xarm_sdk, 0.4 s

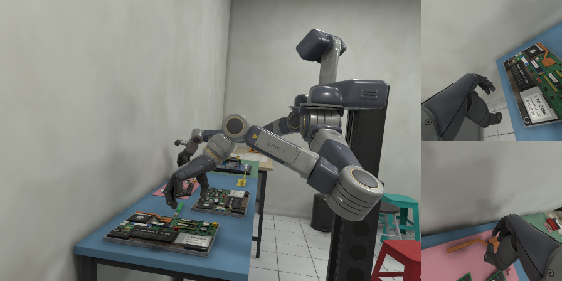R 680 -412 46, 1 1 -100, 69 -72 0, 8, tips 17 30 107, 18 64 108, 6 43 74, -10 40 66, -21 39 60. L 433 426 153, 0 0 -100, -98 -20 0, 52, tips 15 -13 124, 24 -80 125, 7 -80 125, -10 -40 66, -22 -39 60. Base. Camera 260 1132 404, 17 -98 -11, -98 -18 7
right.set_servo_cartesian([679.7, -412.2, 45.8, 179.8, -0.7, 43.5])
right.set_gripper_position(73)
right.move_thumb(17.3, 30.2, 106.7)
right.move_index(17.7, 63.6, 107.7)
right.move_middle(6.3, 43.2, 74.5)
right.move_ring(-9.8, 40.1, 66.4)
right.move_little(-21.5, 38.6, 59.7)
left.set_servo_cartesian([433.4, 426.4, 152.6, 179.9, 0.1, -78.5])
left.set_gripper_position(457)
left.move_thumb(15.0, -13.2, 124.1)
left.move_index(23.9, -79.9, 125.2)
left.move_middle(6.6, -79.9, 125.4)
left.move_ring(-10.2, -40.0, 66.1)
left.move_little(-21.6, -39.0, 59.6)
base.move(0.0, 0.0, 0.0)

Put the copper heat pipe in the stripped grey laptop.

right.set_servo_cartesian([681.5, -412.8, 31.2, 179.7, 0.0, 44.3])
right.set_gripper_position(74)
right.move_thumb(17.3, 29.8, 106.0)
right.move_index(17.6, 62.7, 107.1)
right.move_middle(6.2, 43.5, 73.9)
right.move_ring(-9.9, 39.6, 66.0)
right.move_little(-21.1, 38.9, 59.4)
left.set_servo_cartesian([433.8, 426.5, 152.3, 179.9, 0.1, -78.5])
left.set_gripper_position(460)
left.move_thumb(15.0, -12.6, 124.2)
left.move_ring(-10.3, -39.9, 66.1)
left.move_little(-21.4, -39.5, 59.7)
base.move(-0.1, 0.0, 0.0)
